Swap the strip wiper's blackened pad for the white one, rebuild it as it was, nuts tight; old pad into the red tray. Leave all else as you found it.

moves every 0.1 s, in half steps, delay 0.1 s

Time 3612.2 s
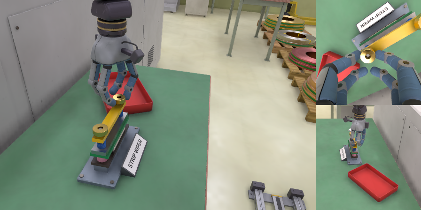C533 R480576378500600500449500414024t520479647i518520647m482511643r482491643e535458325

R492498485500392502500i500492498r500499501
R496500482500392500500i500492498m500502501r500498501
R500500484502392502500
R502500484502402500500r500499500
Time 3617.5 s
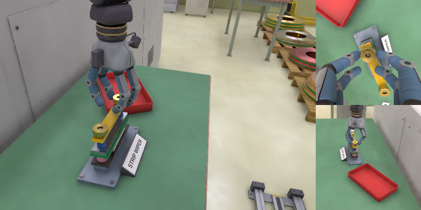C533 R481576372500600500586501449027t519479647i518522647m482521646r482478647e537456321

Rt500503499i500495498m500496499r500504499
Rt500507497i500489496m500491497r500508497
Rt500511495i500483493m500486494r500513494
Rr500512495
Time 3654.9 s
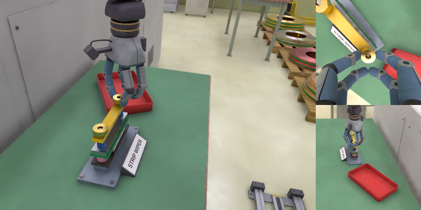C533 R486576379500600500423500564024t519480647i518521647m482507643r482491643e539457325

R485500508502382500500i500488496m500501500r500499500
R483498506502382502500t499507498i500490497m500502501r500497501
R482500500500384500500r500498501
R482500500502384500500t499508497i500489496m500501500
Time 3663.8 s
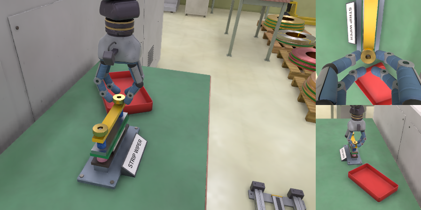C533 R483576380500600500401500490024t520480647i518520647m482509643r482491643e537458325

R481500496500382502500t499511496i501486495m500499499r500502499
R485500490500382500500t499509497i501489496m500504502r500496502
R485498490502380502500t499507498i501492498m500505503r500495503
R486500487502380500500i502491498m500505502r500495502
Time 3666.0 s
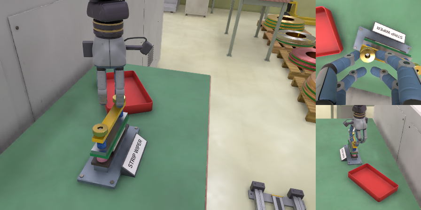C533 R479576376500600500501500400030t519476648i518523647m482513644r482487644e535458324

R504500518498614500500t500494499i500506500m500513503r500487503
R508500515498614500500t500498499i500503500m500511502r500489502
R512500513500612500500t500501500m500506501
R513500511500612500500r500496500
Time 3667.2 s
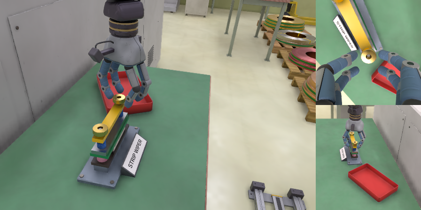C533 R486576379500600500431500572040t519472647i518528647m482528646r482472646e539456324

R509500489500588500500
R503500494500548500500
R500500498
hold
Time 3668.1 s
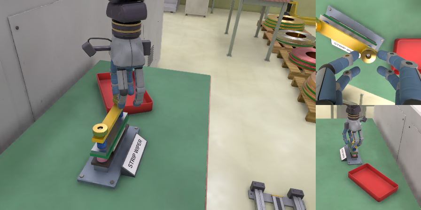C533 R487576377500600500464500593032t519476647i518524647m482523646r482477646e540456324

Rt500505500i500495500m500496500r500504500
Rt500502500i500498500m500500501r500500501
Rt500503499i500494498m500495499r500505499
Rt500508497i500488496m500489496r500511496
Rt500511496i500483494m500484494r500516494
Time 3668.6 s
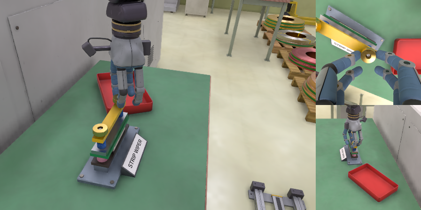C533 R487576377500600500464500593027t519479647i518522647m482519646r482481646e540456324

Rt500511496
R500500500500494500500t500512496i500482494m500491497r500509497
R500500502500486500500m500496499r500504499
R498500504500470500500
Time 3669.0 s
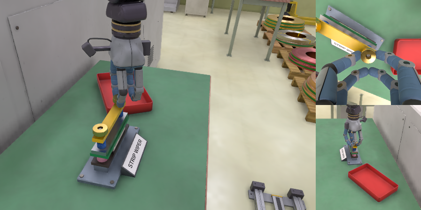C533 R487576377500600500462500593024t519481646i518521646m482506642r482493642e540456324

R497498506500450500500t500511497i500484495m500498500r500502500
R493498509500426500500t499510497i500485495m500499500r500501500
R489500511502402500500t499509497i500487496m500500501r500500501
R485500510502388500500t499507498i500489497m500503501r500497501
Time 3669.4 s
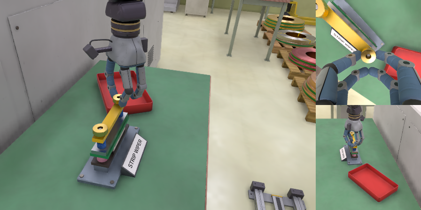C533 R486576379500600500429500570024t519481647i518521646m482507643r482493643e539457325

R485500508502384500500t499505499i500492498m500505502r500495502
R485500508500384500500t499504499i500494499m500506502r500494502
R482500502500382500500t499504499i500495499m500506502r500494502
R482500498502382502500t499503499i500496499m500505501r500495501
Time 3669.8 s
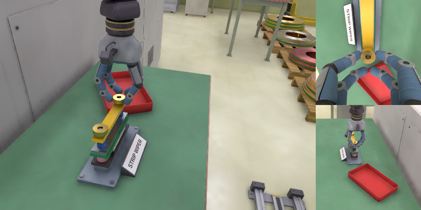C533 R483576380500600500400500497025t519480647i518521647m482512645r482488645e537458326

R483500494502384502500i500497499m500504501r500496501
R485500490502384500500
R486500487500382500500t500507498i500493498m500497499r500503499
R490498483500382500500t500509497i500489497m500493498r500507498
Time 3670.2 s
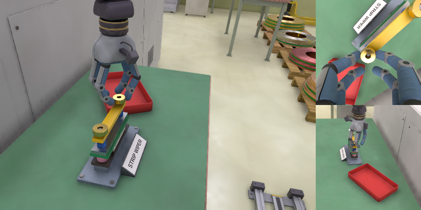C533 R480576379500600500434500425026t518479647i518521647m482516646r482484646e535458325

R492498485500384502500t500511496i500488496m500491497r500509497
R496500482502384500500t500510496m500494498r500506498
R500500482502384500500t499508497i500491497m500499499r500501499
R500500482502394500500t499506498i501493498m500504501r500497501
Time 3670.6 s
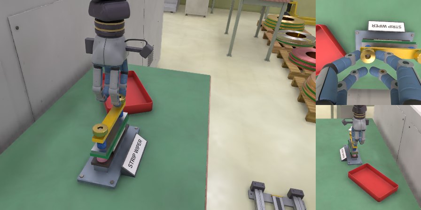C533 R479576376500600500509500400024t519480647i518520647m482508643r482492643e535458323

R505500487500416500500t499504499i501496499m500506502r500494502
R503500492500446500500i501496499
R502500496500474500500t499506498
hold
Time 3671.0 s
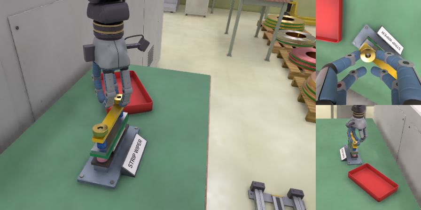C533 R480576373500600500557500418025t519479647i518520647m482513645r482487645e536457322

Ri501495498
Rt500506498i501494498m500499500r500501500
R500500500500504500500t500503499i500497499
R500500500500510500500t500499500i500500501m500500499r500501500
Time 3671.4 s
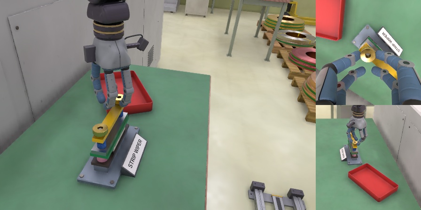C533 R480576373500600500558500418025t518479647i518520646m482513645r482487645e536457322

R498500502498520500500i500501500m500501500r500499500
R496500504498534500500i500501500m500502500r500498500
R497500508500560500500t500499500i500501500m500502501r500497500
R497500512500588500500i500502500m500503500r500497500
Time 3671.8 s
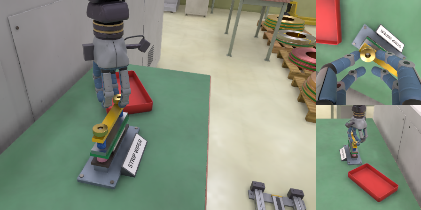C533 R479576374500600500536500407029t518477647i518522647m482514645r482486645e535457323

R500500516500608500500t500495500i500505500m500506501r500494501
R502500518498614500500t500493500i500507500m500511501r500489501
R504500518498616500500t500495499i500505499m500511501r500490501
R508500517498616500500t500499500i500503500m500508501r500492501
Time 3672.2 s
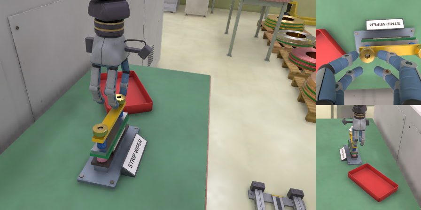C533 R479576377500600500470500405039t518472647i518527647m482521646r482478646e535458324

R512500515500616498500t500501500i500501500
R514500513500616498500t500501500
R515502508500616500500m500501500
R517500504500616500500r500499500
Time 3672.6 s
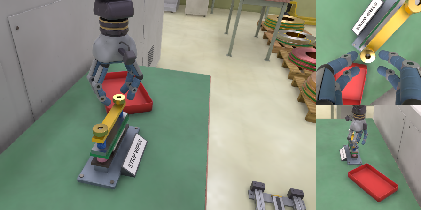C533 R482576380500600500406500466041t518472647i518528647m482527646r482473646e536458326

R518500500498616500500m500501500
R518500498498616500500
R518500496500616500500
R515500492500616500500
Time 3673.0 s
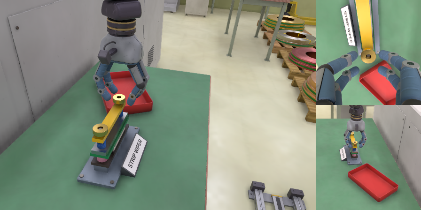C533 R485576380500600500411500545041t518472647i518528647m482528646r482472646e538457325

R513500488498616500500
R509500487498616500500
R506502483498616498500
R504500481500616498500
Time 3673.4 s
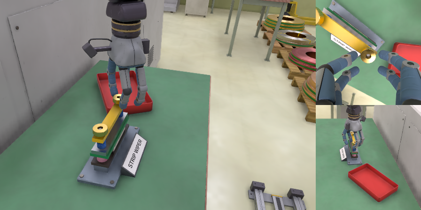C533 R487576378500600500462500592041t518472647i518528647m482528646r482472646e540456324

R500500482500616500500
R498500482500616500500
R494500485498616500500
R490500485498616500500
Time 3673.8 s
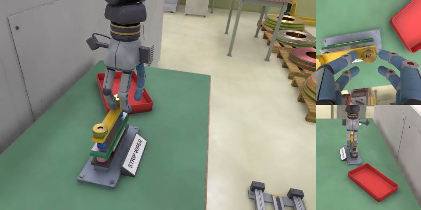C533 R487576373500600500550500587041t518472647i518528647m482528646r482472646e540455321

R486500487498616500500
R485500490500616500500
R483500494500616500500
R484500498500616500500
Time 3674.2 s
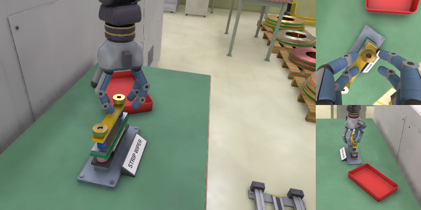C533 R484576371500600500597500523041t518472647i518528647m482528646r482472646e539455321

R482500500498616500500
R482500504498616500500
R486500504498590500500
R494500503500548500500
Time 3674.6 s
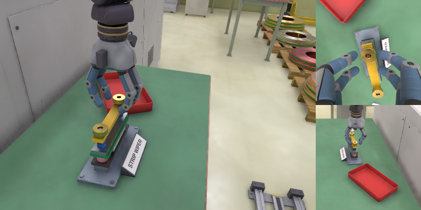C533 R481576372500600500587500450041t518472647i518528647m482528646r482472646e537456321

hold
hold
hold
Rt500504500i500496500m500497500r500503500
Rt500507500i500493500m500494500r500505500
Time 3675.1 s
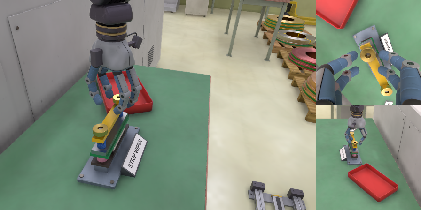C533 R481576372500600500583501445039t518472647i518528647m482527646r482473646e537456321

Rt500505500i500495500
Rt500505500i500495500r500505500
Rt500505500i500495500m500496500r500505500
Rt500504500m500496500r500505500
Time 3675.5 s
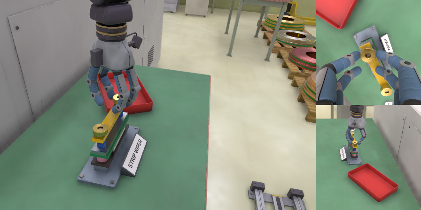C533 R481576372500600500583501445028t518478647i518522647m482522646r482478646e537456321

Rt500503499i500495499m500497499r500503499
Rt500507497i500489496m500492497r500508497
Rt500511495i500483493m500486494r500513494
Rt500512495r500512495
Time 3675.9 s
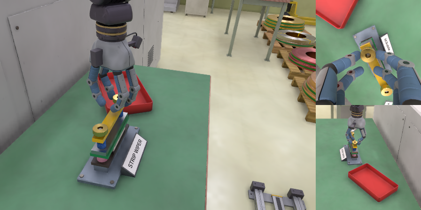C533 R481576372500600500583501445025t518479646i518520646m482514644r482487644e537456321

R500500500500496500500t500513496i500483494m500491497r500509497
R502500500500486500500
R504500498500470500500m500498500
R508500497500450500500
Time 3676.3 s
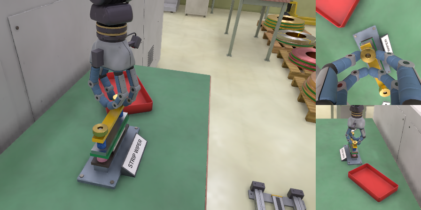C533 R481576372500600500589501454024t519480647i518520646m482507641r482493642e537456321

R512500497500426500500t500511496m500499500r500501500
R516500498502402500500t499510496i500485495m500500501r500500501
R516500500502388500500t499509497i500487496m500501501r500498501
R516500502500382500500m500502501
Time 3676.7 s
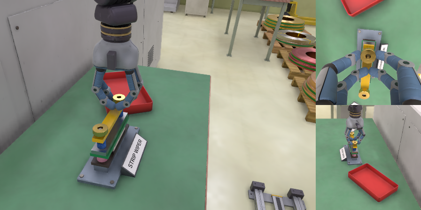C533 R484576371500600500599500514024t519480646i518520646m482508643r482492643e539455321

R515498506500380500500t500507498i500490497m500504501r500496501
R513498511502380500500i500489497m500503501r500497501
R512500515502380500500
R508500517500382500500t499507498i500488496r500501500
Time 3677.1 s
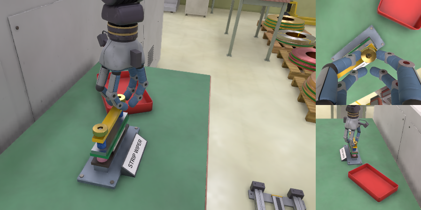C533 R487576373500600500557500582025t519480647i518521647m482511643r482489644e540455321

R506500515500382500500i501487496m500499500
R504500516500380502500t499507498i501490497m500501501r500499501
R500500516502380500500i501490497
R498500516502380500500i501490497
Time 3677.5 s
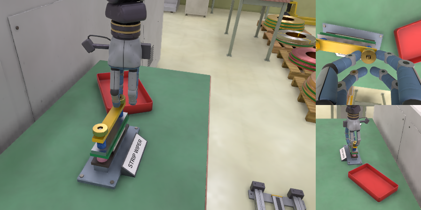C533 R488576377500600500478500597025t519480647i518521647m482511644r482489644e540455323

R492500515502382500500t499505499i501492498m500503501r500497501
R492500515500382500500t499504499i501493498r500497501
R485500512500382500500t500503499i501494498m500504501r500496501
R483500508500380500500i501494498m500504500r500496500
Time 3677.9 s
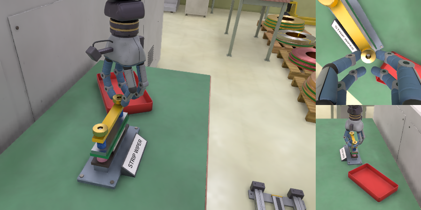C533 R485576379500600500413500550025t519480647i518521647m482514645r482486645e538457325

R482500504502380500500i501495498r500497500
R482500500502382500500t499505498i501494498m500501500r500499500
R482500498502382502500t499506498i501493498m500498500r500502500
R483500496500382502500t499509497i501490497m500495499r500505499
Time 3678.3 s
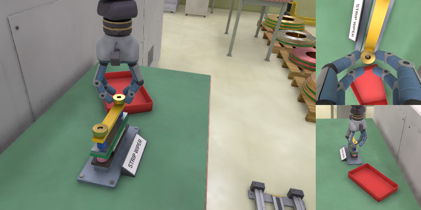C533 R482576380500600500405500470025t519479647i518520646m482516645r482484645e536458326

R485500490500382500500t500508498i501492498m500496499r500503499
R484500488502382500500t500509497i501490497m500496499r500504499
R490498485502380500500t500506498i501493498m500501500r500499500
R492498485500380502500t499507498i501492498m500501500r500500499
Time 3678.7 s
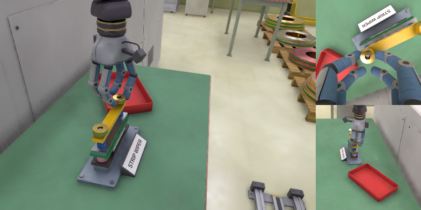C533 R479576378500600500458500409025t519479647i518520646m482512644r482488644e535458325

R496500482500382500500t499508498i501491498m500500499
R500500482502382500500t499506498i502494498m500502501r500498501
R500500482502394502500t499507498i502493498m500500501r500499501
R505500487500416500500t499506498i502494498m500502501r500498501
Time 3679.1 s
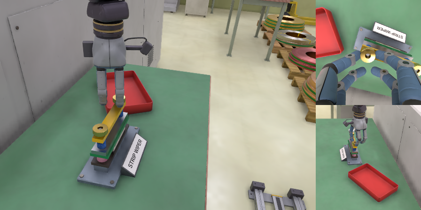C533 R479576375500600501528501404025t519479647i518520647m482513644r482487644e535458323

R503500492500446500500i502493498
R502500496500474500500t500508497i502492497m500499499r500501499
Ri502492497
Rt500508497i502491497m500497499r500503499
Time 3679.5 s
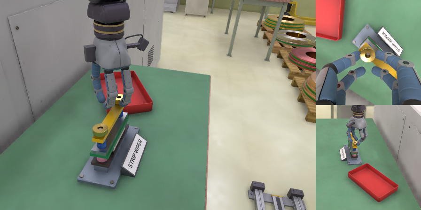C533 R480576373500600500558500418025t519479647i518520647m482514644r482486644e536457322

R500500500500500500500t499509497i502489497m500497499r500503499
R500500500500502500500t500505499i501495499m500499500r500501500
R500500500500508500500t501500500i500500501m500501500r500499500
R498500502500520500500t500499500i500501500m500503501r500497501
R498500504500536500500
R497500508500560500500t500499499i500501499m500503500r500497500
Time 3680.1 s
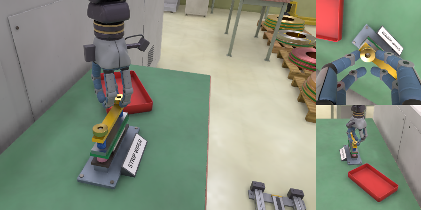C533 R479576373500600500550500413027t519478647i518521647m482513644r482487644e536457322

R497500512498586500500t500499500i500501500m500503500r500497500
R498500516498604500500t500496499i500505499m500506500r500494500
R500500518498612500500t500493500i500506500m500511502r500490502
R504500518500614498500t500495500m500511502r500490502
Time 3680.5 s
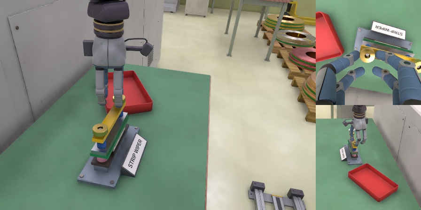C533 R479576376500600500491500400033t519475647i518524646m482517644r482483644e535458324

R508502515500614498500t500498500r500492502
R512500513500614500500m500505501r500495501
R514500513498614500500
R515500508498614500500
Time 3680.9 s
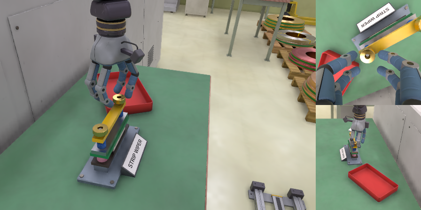C533 R481576379500600500422500437040t519471647i518527646m482527646r482473646e536458326

R515502506500612500500
R516500502500612500500r500499500
R518500500498614500500
R518500496498614500500
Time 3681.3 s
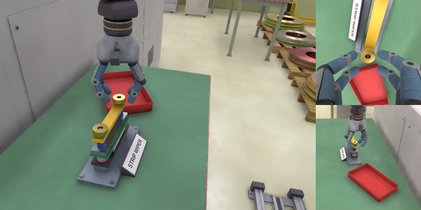C533 R484576380500600500401500511040t519471647i518527646m482528647r482473646e538457326

R515500492500614500500
R513500488500614498500
R511498487500614500500
R507500489498590500500
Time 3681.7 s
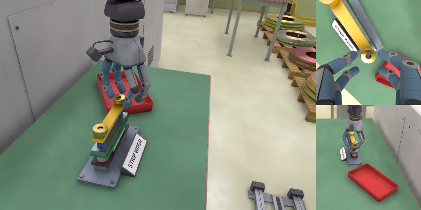C533 R487576379500600500431500573040t519471647i518527646m482528647r482472646e539456324

R503500494498546500500
R500502498500514500500
R500500500
hold
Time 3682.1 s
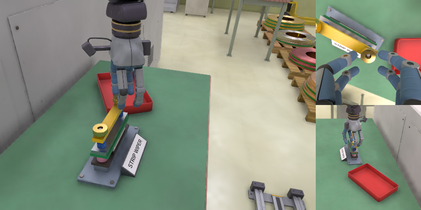C533 R487576377500600500466500594040t519471647i518527646m482528647r482472646e540456324

hold
Rt500503500i500497500m500497500r500503500
Rt500507500i500495500m500495500r500506500
Rt500510500r500510500
Rt500505500i500496500m500495500r500504500
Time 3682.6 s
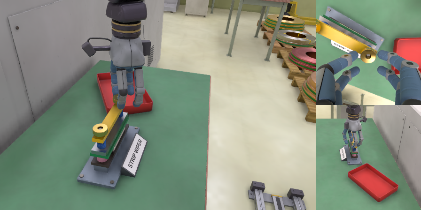C533 R487576377500600500466500594035t519474647i518525646m482526647r482474646e540456323

Rt500504500i500496500m500495500r500504500
Rt500499500i500496500m500495500r500502500
Rt500503499i500497499m500498499r500503499
Rt500507498i500492498m500494498r500508498
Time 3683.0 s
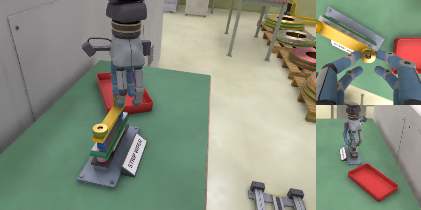C533 R487576377500600500466500594028t519478647i518522647m482519647r482481646e540456323

Rt500511496i500487495m500489495r500512495
Rt500512496i500486495m500488496r500512496
R500500500500494500500t500512496i500484495m500490497r500510497
R500500502500486500500i500484495
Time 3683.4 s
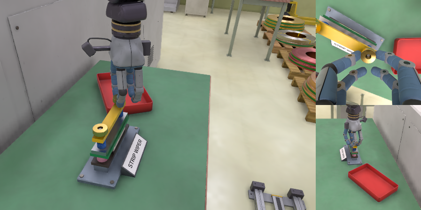C533 R487576377500600500466500594024t519480646i518521646m482509642r482492642e540456323

R498500504500468500500t499512496
R497500508500450500500t499511496i500485495m500499499r500501499
R493498509500426500500t499509497i500487496m500501500r500499500
R489498511500404500500t500508498i500489497m500502501r500498501
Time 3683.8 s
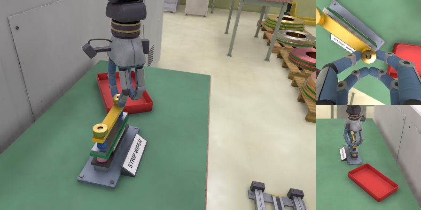C533 R487576378500600500447500585024t519481646i518521646m482508642r482494642e540456324

R485500510502388500500t500507498i500491497m500504501r500496501
R485500508502382500500i500490497m500503501r500497501
R485500506502382500500i500492498m500503501r500497501
R482500504500382500500t499507498i500493498r500498501
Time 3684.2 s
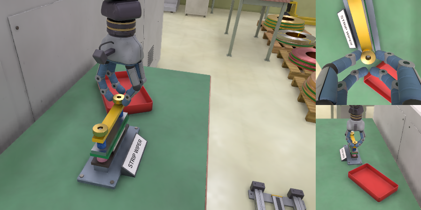C533 R484576380500600500402500518024t520480647i518520646m482511643r482491643e537458325

R482500500500382502500i500492498r500499501
R481500496502382502500
R485498490502384502500t499507498i501493498m500501501r500499501
R484500488502384500500i501493498
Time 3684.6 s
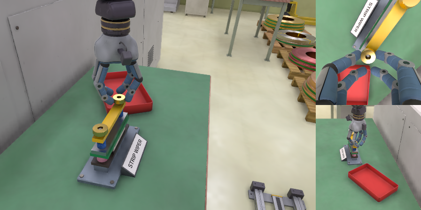C533 R481576379500600500419500441025t519480647i518520646m482512644r482489644e536458325

R490500485500382500500t499506498i501494498m500502501r500498500
R490500483500382500500t499505498i501496498m500503500r500497500
R496500482500382502500i501496499
R500500482502382502500i501496499m500502500
